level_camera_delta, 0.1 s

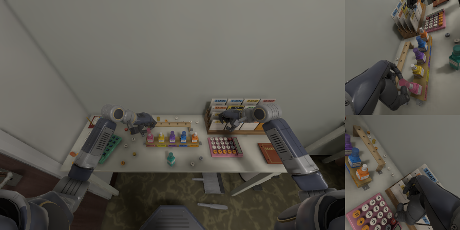R 280 542 406, 0 100 0, -42 0 91, 15, tips 18 25 107, 17 67 108, 7 44 74, -10 41 66, -21 39 60. L -131 563 392, 2 100 -1, -77 1 -64, 7, tips 18 -31 106, 19 -61 108, 7 -45 62, -10 -43 56, -22 -42 51. Base. Head 0 48. Camera 694, 0 74 67, 100 0 0

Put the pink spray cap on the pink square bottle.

R500500500500500500501t500500500i500500500m500500499r500500500l500500499 L499511500500500499493t501492496i502510494m500501501r500501500l500500500 B500500500 E500500
